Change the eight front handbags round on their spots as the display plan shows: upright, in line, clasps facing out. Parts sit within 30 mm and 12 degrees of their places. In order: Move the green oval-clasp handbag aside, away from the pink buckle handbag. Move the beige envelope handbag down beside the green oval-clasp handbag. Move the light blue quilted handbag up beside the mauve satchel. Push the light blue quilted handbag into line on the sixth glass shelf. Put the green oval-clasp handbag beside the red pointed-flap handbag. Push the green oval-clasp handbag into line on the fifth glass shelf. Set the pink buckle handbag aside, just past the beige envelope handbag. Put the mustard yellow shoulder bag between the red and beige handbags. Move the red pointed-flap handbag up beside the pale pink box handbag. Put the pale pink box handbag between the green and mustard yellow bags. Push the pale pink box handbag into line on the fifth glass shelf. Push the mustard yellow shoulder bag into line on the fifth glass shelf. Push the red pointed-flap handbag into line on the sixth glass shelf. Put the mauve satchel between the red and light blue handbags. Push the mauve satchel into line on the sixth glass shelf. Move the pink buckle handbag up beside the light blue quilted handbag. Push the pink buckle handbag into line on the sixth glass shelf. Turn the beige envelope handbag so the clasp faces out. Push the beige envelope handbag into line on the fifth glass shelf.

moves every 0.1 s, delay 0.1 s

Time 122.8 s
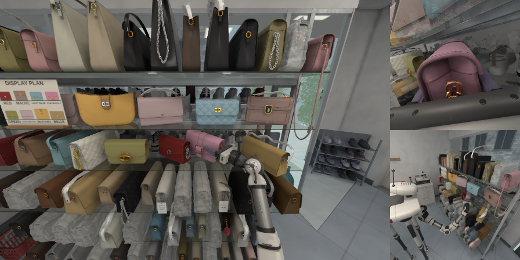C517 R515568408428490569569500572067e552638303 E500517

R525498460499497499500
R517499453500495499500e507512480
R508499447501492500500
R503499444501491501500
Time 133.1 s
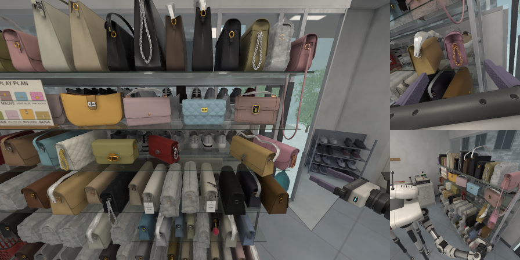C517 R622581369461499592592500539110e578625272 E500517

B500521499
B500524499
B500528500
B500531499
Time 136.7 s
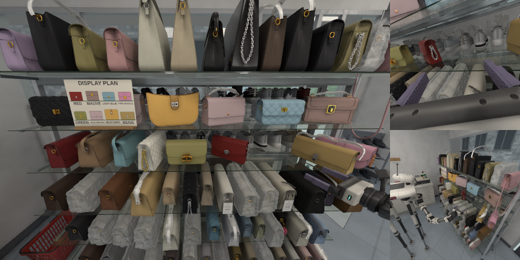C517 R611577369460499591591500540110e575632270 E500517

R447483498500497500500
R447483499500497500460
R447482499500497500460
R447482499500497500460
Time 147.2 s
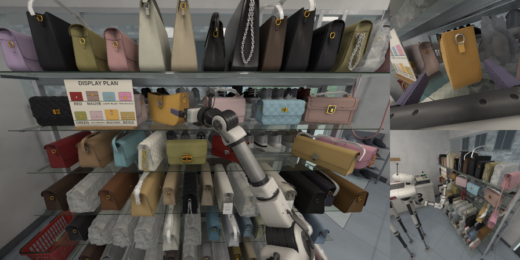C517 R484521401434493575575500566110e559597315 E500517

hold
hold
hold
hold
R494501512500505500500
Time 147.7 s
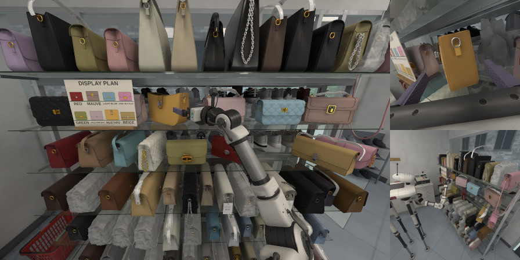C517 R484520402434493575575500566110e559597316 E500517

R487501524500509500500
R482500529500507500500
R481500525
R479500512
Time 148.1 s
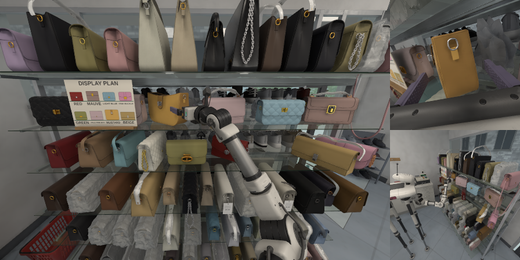C517 R479520411440493580580500560110e553593320 E500517

R475500499
R472500492
R471500493
R469501499
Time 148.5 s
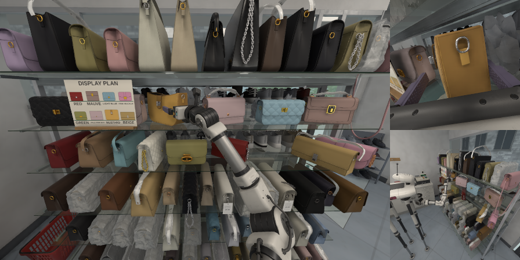C517 R468520411441493580580500559110e549592324 E500517

R472500505
R481500511
R492500515
R498501517
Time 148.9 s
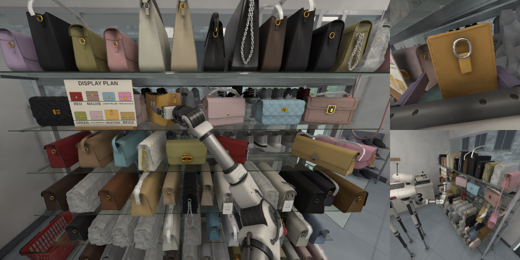C517 R459520413441493580580500559110e543590327 E500517

R499500515
R500500510
hold
hold
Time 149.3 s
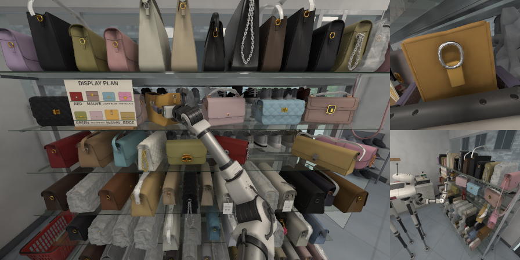C517 R459520418440493580580500560110e542589328 E500517

R500500500500500500460
R500500500500500500460
R500500500500500500460
hold
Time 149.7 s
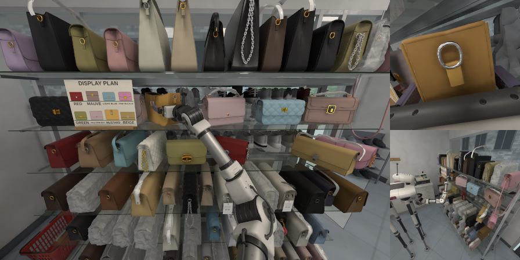C517 R459520418440493580580500560108e542589328 E500517

R500500500500500500460
R500500500500501500460
R500498501500501500490
R501490501501501502490
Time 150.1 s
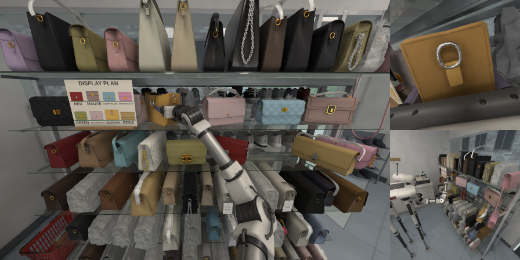C517 R459520418440493580580500560087e542589328 E500517

R501480502503501503490
R501474501505501503500
R500474500505501503500
R501483500504501502490
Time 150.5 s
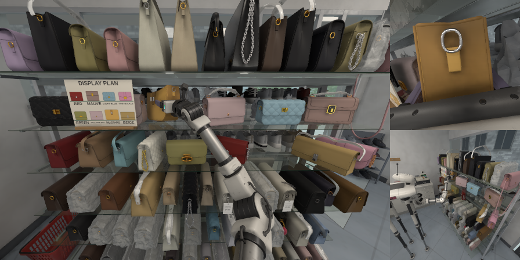C517 R459511418440487579580500560085e540586329 E500517

R501492501502501501490
R501498501501501501490
hold
hold
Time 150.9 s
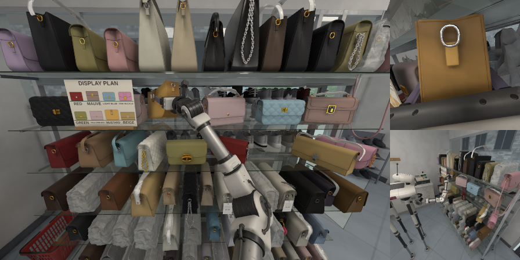C517 R459510418441486579580500560084e539585329 E500517

R511498485504501503500
R522497469507501505500
R528495460509500506500
R527495458509499507500
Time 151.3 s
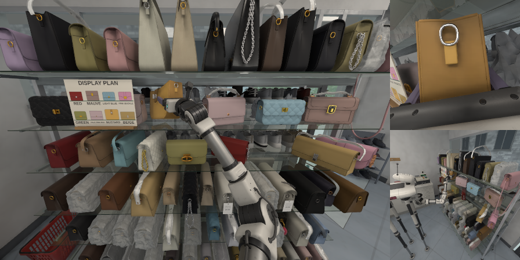C517 R466509408442477578581500559084e546593325 E500517

R523496456508497506500
R519497452507495505500
R514497447504491503500
R508497442502487502500
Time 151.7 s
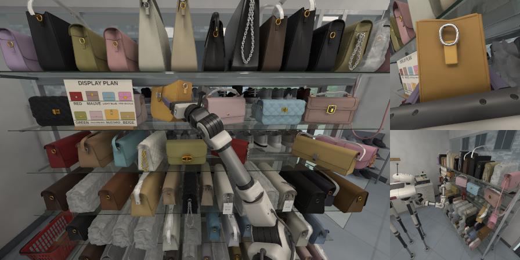C517 R475509389439468572576501565083e555603318 E500517

R505497440501485501500
R504498440501485501500
R505498440502485501500
R505498440501485501500
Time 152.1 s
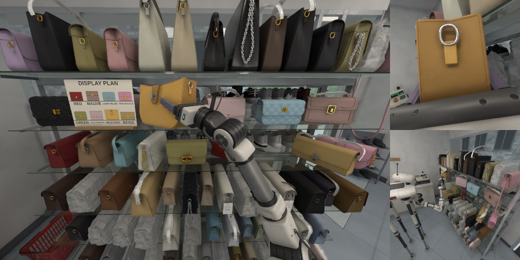C517 R477509364425468557560501580083e562607310 E500517

R505498440501485501500
R504498444501486501500
R503499464501491501500
R501499486
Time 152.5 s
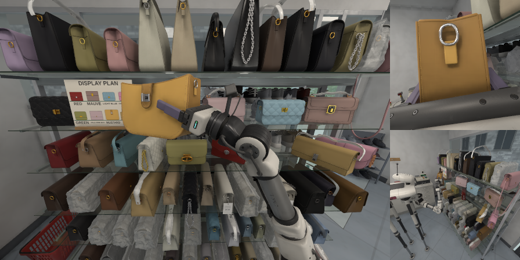C517 R479509343415468543545500589083e565610306 E500517

hold
hold
B500498500
B500494500
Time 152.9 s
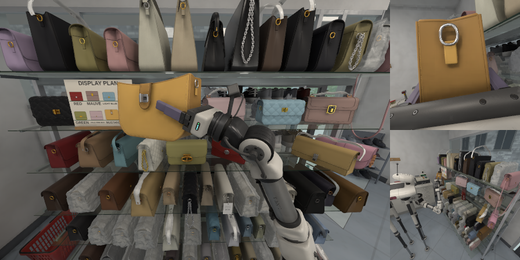C517 R479509343415468542545500590083e566611306 E500517

R501499500501500502500 B500487501
B500480501
B500473501
R501498499 B500468502
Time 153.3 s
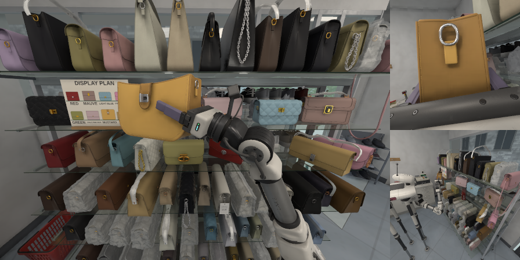C517 R479509343416467542545500590083e564611306 E500517

B500463502
B500460502
B500459502
B500459502
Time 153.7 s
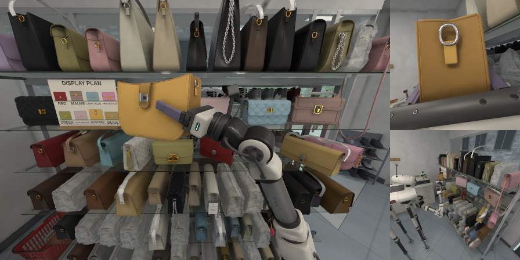C517 R479509343416467542545500590083e565611306 E500517

B500459502
B500461502
B500464502
B501469502
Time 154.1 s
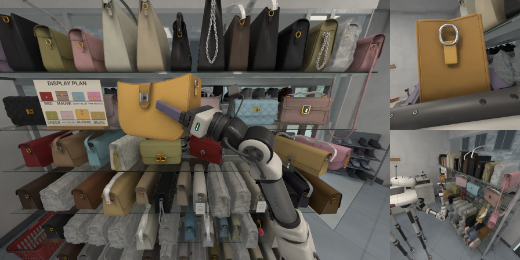C517 R479509343416467542545500590083e565611306 E500517

B501474502
B500480501
B499486501
hold
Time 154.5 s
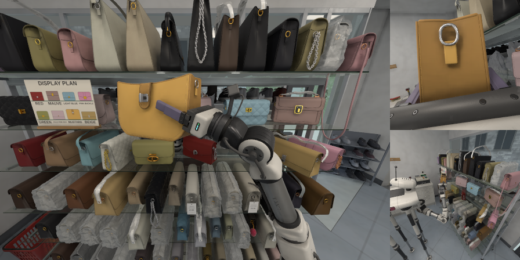C517 R479509343416467542545500590083e565611306 E500517

hold
hold
hold
hold
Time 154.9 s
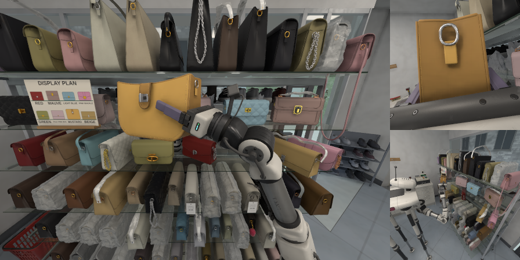C517 R479509343415467542545500590083e565611306 E500517

hold
hold
R519510500
R539522500500500500500
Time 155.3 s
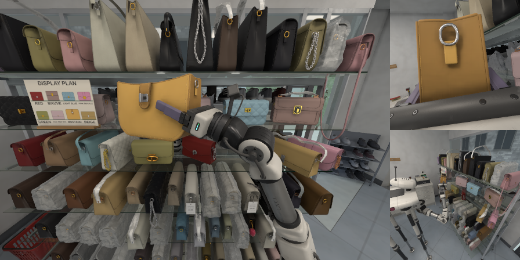C517 R481510343415467542544500590083e566613305 E500517

R551527500
R550526500500500500500
R548526500
R548527500500501500500
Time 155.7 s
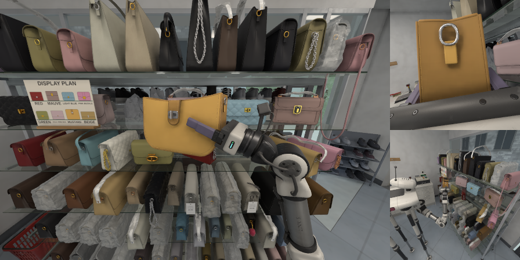C517 R502522343415469542544500590083e566628296 E500517

R549527501500501500500
R548526500
R548526500500500500500
R548526500
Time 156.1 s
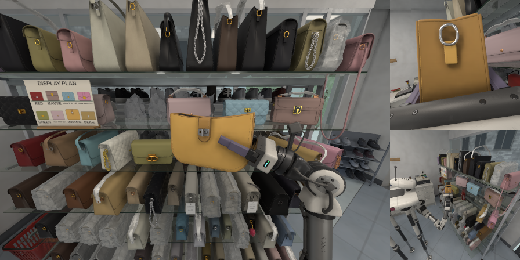C517 R523533343415470543545500589083e565637289 E500517

R548526500500500500500
R547526500
R547526500500501500500
R547526500
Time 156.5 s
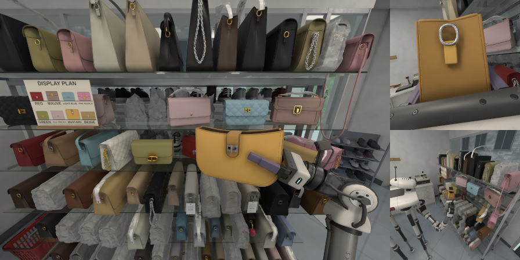C517 R543545344414472543545500589083e564641283 E500517

R548526500500500500500
R548527500500500500500
R548526501
R546525502500501500500
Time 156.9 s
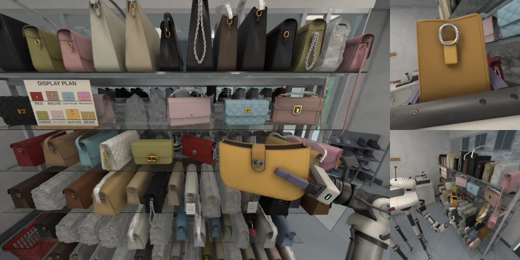C517 R561555344414473543545499589083e566641281 E500517

R537520511499502500500
R526514523500503501500
R512507536500504501500
R502501545500505501500
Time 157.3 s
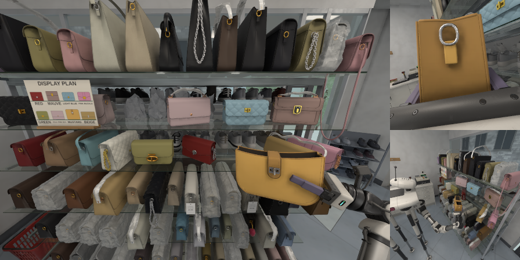C517 R575563350415474546548499588083e569637281 E500517

R497498548500505501500
R497498548500505501500
R497498548500506501500
R497497548500506501500
